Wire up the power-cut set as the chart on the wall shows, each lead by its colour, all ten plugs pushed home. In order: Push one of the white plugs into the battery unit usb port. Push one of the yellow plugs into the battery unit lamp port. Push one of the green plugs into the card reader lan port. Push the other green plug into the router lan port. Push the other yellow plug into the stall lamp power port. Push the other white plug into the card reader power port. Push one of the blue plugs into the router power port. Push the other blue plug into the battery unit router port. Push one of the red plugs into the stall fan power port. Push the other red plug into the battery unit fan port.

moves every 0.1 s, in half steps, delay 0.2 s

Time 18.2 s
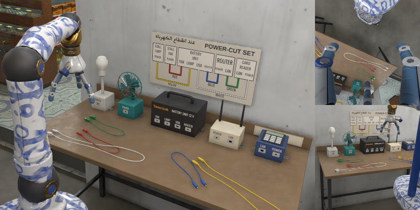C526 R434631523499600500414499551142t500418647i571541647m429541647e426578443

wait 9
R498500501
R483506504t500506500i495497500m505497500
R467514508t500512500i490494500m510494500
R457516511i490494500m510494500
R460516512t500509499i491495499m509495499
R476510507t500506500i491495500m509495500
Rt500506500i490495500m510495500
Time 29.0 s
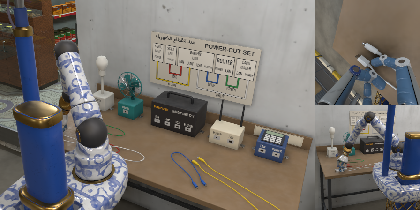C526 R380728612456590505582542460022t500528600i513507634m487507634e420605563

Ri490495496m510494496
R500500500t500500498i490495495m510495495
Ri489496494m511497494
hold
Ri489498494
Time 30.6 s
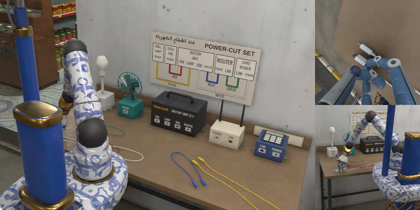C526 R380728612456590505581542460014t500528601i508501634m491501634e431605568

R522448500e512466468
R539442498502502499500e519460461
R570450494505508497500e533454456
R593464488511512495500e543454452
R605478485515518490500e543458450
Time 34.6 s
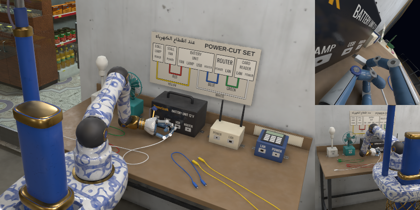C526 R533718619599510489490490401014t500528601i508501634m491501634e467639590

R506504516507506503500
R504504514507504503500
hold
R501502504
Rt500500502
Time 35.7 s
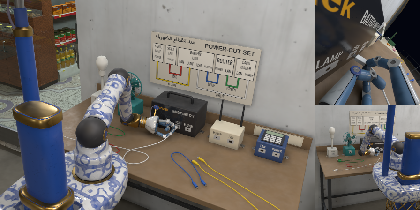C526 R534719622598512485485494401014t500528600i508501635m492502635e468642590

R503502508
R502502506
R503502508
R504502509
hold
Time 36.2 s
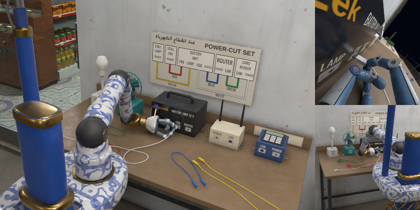C526 R535719623598511484485494401014t500528600i508502635m492503635e468643590

hold
hold
R500502500
R498502497
R496502493
R494502492
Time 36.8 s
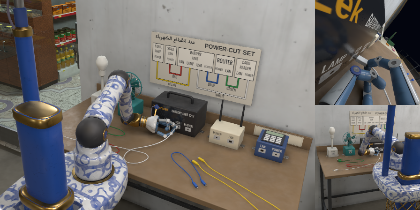C526 R535719623598511484485494401014t500528600i508503635m492504635e468643590

R496502493
hold
R499502498
hold
hold
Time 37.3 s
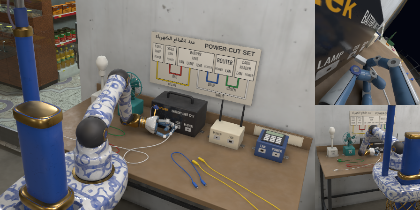C526 R534719622598511484485494401013t500528600i508501635m492501635e468642590

R502502499500500500500
R503502498501498502500
R503502501
R504502502
R503502505
R504502507
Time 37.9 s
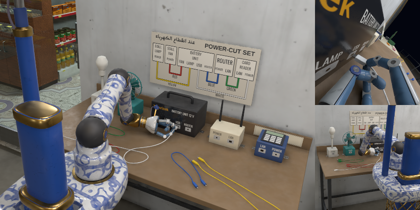C526 R535719622598512485486494401014t500528600i508501635m492501635e468641590

R504502507
R504500507
hold
hold
hold
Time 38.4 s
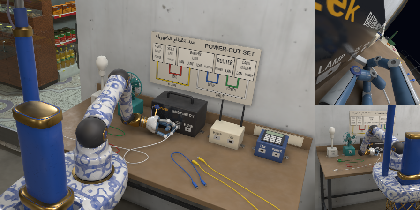C526 R535719623598512485486494401014t500528600i508502635m492503635e468642590

R500502507511498505500
R501504512519498511500
R500504514523498516500e515474490
R500504514523496516500e518472488
R501502516519496511500
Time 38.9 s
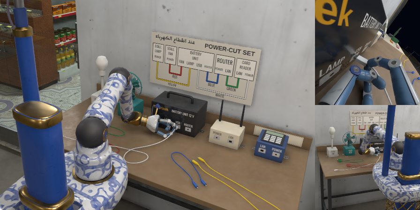C526 R535720624597521488487504401016t500528600i509505636m493506636e470638589

R502502518514498507500
R505502518508498504500
R506502520
R507502522
R507502522
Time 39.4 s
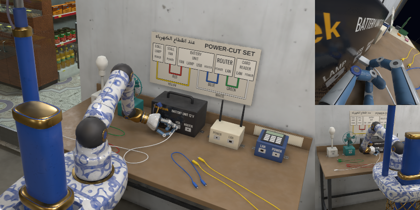C526 R535720626596528491487512402020t500528600i509509637m492510637e472635587

R504500521
R502500513
R502502503t500500501
R501502494
R498502487
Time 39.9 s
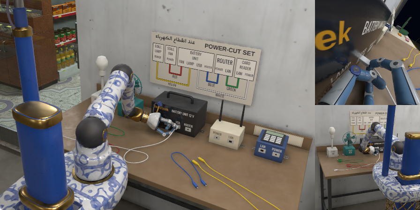C526 R535720627596528491487513402018t500528600i509508637m492509637e472635587

R496504483
hold
hold
R498502497
hold
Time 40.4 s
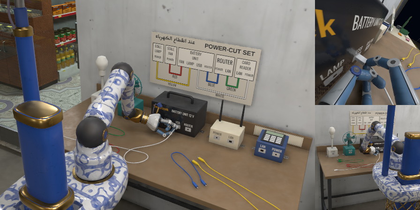C526 R535720625595529492488513402014t500528601i508500635m492501635e472633587

Rt500489515i496501497m504501497
Rt500462532i500505497m499505497
R493500497t500459529i506509496m494509496
R481494496t500468516i510511495m490512495
R463486498t500477510i507509498m489513496
R448476487502500499500t500477509i504503501m490510497
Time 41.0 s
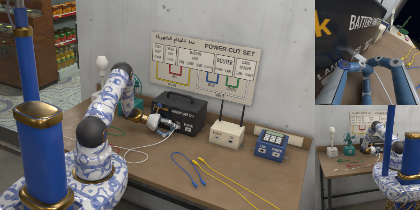C526 R533719623595529492488513402004t500497626i513507632m489505632e471632586

R442464464502498503500t500482505
R457454435508488512500t500495501m499499502e493410454
R482458416511478519500t500503498m503496503e513390429
R518470411513470530500t500506498m504495503
R546482417513466537500t500504499
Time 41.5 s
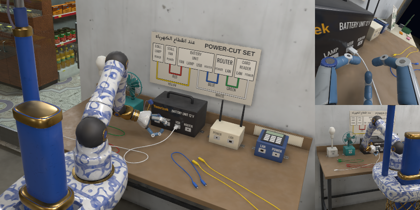C526 R523711612593536503497518402028t500477634i517510633m481513631e468613577

R558492425511462541500
R557498433509460542500
R549500443505464540500
R541500456502470535500
R537502461499472532500e554478401
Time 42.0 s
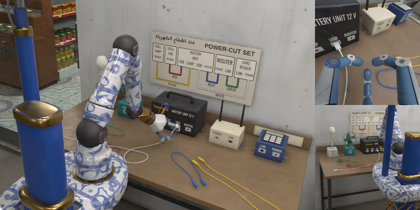C526 R535709595569563536521530407023t500481633i517510633m483510633e481593549

R531502467498476526500e573494389
R528500474499480520500e575504385
R524496482501482516500e562512394
R523496484501484516500e548514410
R524496482499484517500e538516424
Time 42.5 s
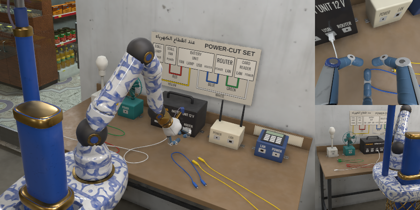C526 R542710588547576546532534412023t500481633i517510633m484509633e496591523

R532498476498478523500
R548500463495468532500
R562500449491460540500
R568498443487458542500e541534504
R572498438485460539500e548544536
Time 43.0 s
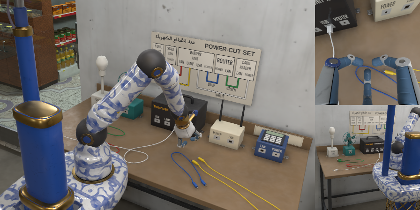C526 R552710579515586549544539419023t500481633i517510633m484509633e506596506

R578504436483462535500e559560549
R574518438483468528500e564572553
R557538455486478519500e556572552
R532552479491486511500e540562545
R509554499e524542539
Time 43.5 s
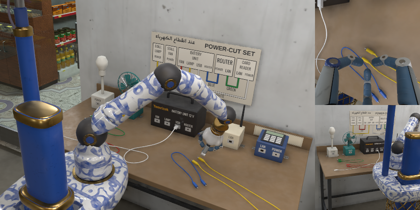C526 R570715563475590535556543429023t500481633i517510633m484509633e520611517

R497542509e510520529
R496520508
hold
hold
hold
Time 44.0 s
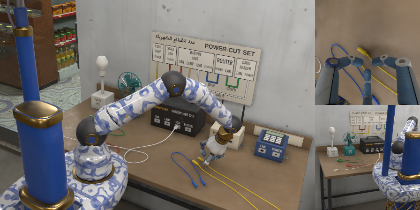C526 R569722564474590534557543430023t500481633i517510633m484509633e523617523

hold
Rt500510505
Rt500512502
Rt500518493
Rt500520488
Rt500519487
Rt500517485
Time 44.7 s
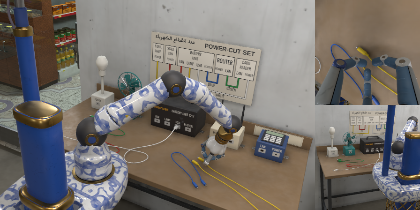C526 R569722564474591534557542429010t500499629i517510633m484509633e523617523

Rt500516484
Rt500515483
Rt500513485
hold
hold
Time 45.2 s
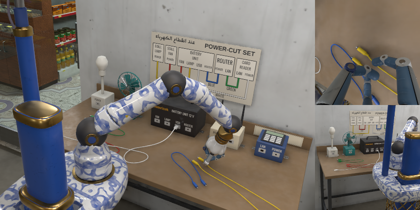C526 R569722564474591534557542429025t500522608i517510633m484509633e523617523

R492510520498498501500e500506522
R487520538498496501500e498512540
R487530535e499516542
R492530517t500500501e501516531
R496520505e502510518
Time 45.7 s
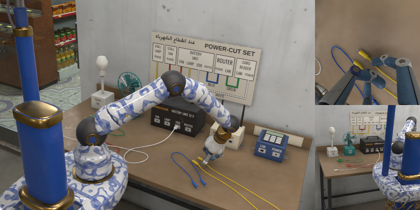C526 R567726569473591532558542430029t500528601i517510633m484509633e523619529

hold
R500500500t500500501
Rt500500499
Rt500499498i493496502m507496502
Rm507496501
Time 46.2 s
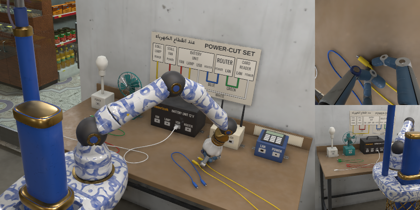C526 R567729570473591532558542430029t500528602i517510633m484509633e523621531

Ri492496500m508495500
Ri490495497m509495497
Rt500500501i490494496m510494496
Rt500501501i490494495m510495495
Rt500501502i489496494m511496494
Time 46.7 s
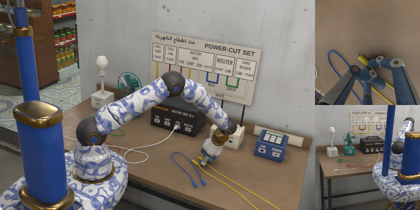C526 R567729570473591532558542430015t500528600i509503634m491503634e523621531

Rm511498494
hold
Rt500500498i489499494
Rt500499498
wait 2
R497484502e491490508
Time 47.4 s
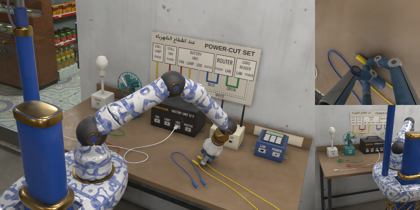C526 R567729570473591532558542430014t500528600i509501635m492501635e523621531

R493466504e481480518
R489446509e470468527
R481438518500502500500e463458524
R459444537500512500500
R438456551498522501500
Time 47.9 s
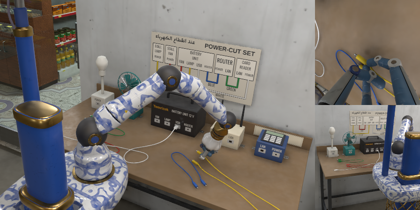C526 R565719572474591533558542430014t500527600i509501635m492501635e517614536

R427470560498534501500
R427484563499542498500
R432492560499548498500
R435494558497550499500
R437496557498550501500
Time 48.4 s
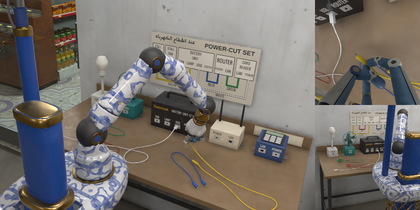C526 R547712588486591539532541415014t500527600i509501635m492501635e500599540

R437496554497550499500
R436496552499552498500
R436498555499552498500
R436498559498550501500
R435500565498546501500
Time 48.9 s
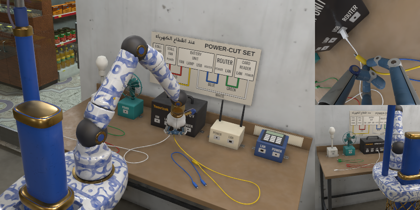C526 R531711602505592539489540409014t500527600i508501635m492501635e484592546

R437508571497540499500
R445518575499534498500
R469532573500522500500
R498540562500510500500
R514540546
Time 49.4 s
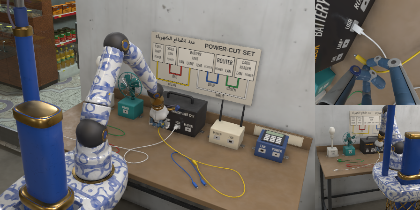C526 R516715620517592535460538417014t500527600i508501635m492501635e468596560

R515530533
R509516518
hold
hold
hold
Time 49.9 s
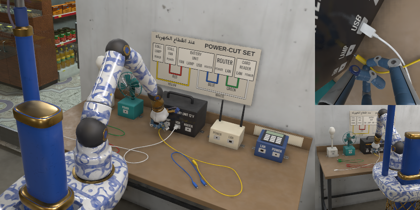C526 R519721628517592534459538417014t500527600i508501635m492501635e470603568

R508496504497504502500
R516492509495506503500
R512492511
R507496507
R503498505499500498500
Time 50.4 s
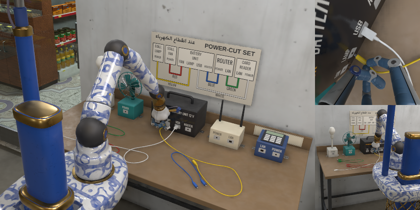C526 R521720630516593532456536418014t500527600i508501635m492501635e468605570

R503500505
R502500506
R503500505
R503500505
hold
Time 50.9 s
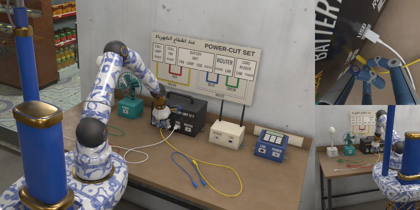C526 R521720631517593531456536417014t500527600i508502635m492502635e467606571

hold
R504498507
R507496510
R508496512
R509498513
R508498516
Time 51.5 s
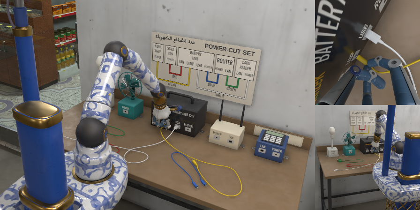C526 R522720632517594531456535417015t500527600i508504636m492505636e467606572

R509496518t500501501
R509496518t500501502i489493492m510492492
R511496519
hold
R507496510t500500499i490491492
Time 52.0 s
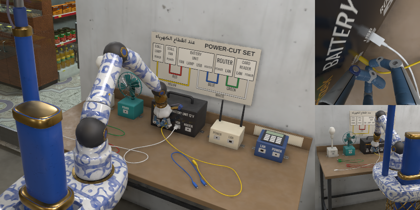C526 R523720634516594531456535417018t500528602i509507636m491508636e467608573

R502498503t500499498
R499500496
R496502491
R495502489
R496502491i490496493
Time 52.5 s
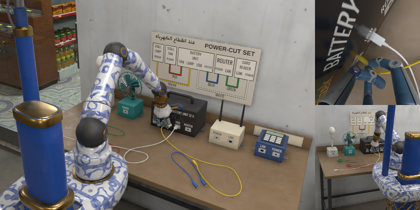C526 R522720633517594531456535417015t500528600i508504636m491505636e467607572

Rt500501501i490499493m510499493
Rt500501502i490501494
hold
Rt500489516i496502498m504501498
Rt500461530i501505497m500504497
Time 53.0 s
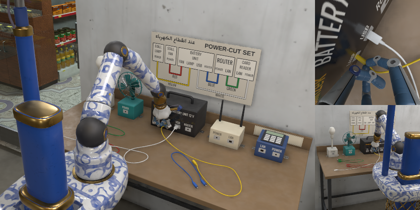C526 R522720632517593531456536417014t500528602i508500635m491501635e467606572

R498496497t500458528i507509497m494508497
R497486492t500468515i511512496m491511496
R496470491t500479508i507508498m493509498
R492460484t500480505i503503500m496504500
R484458469501500502500t500482504m499500501
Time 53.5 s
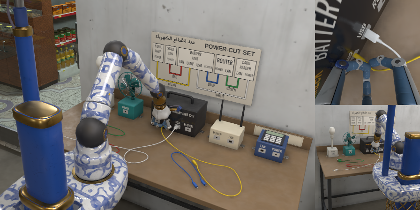C526 R521719630517593532456536418012t500493629i515509631m486509631e466604569

R474466450504500499500t500489502i499499501m500499501
R469474439508500497500t500501500
R468482442505500497500t500506500
R474488450503500498500t500506499
R486496471
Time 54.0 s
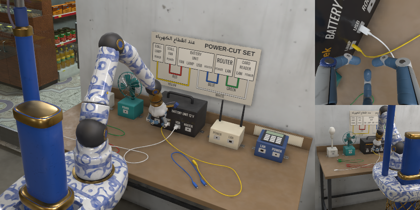C526 R515710619519591537457541420026t500476633i516510632m483510632e464592555

hold
R500500500
hold
R499496498
R494486487
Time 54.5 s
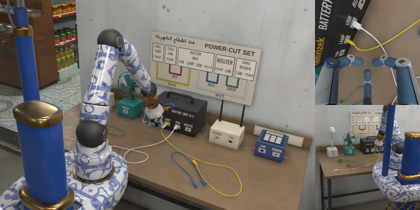C526 R513709614520591537457542420023t500480632i516510632m483510632e465589552

R487470473
R479456458
R477452455
R486468471
R495488489
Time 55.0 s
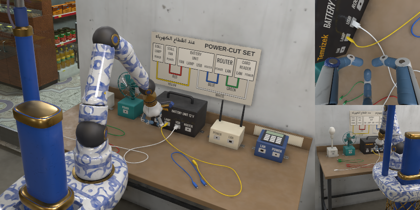C526 R510701607520590538457543420023t500480632i516510632m483510632e459584542

hold
hold
R500500500
R496502512500496500500
R486504536498484501500
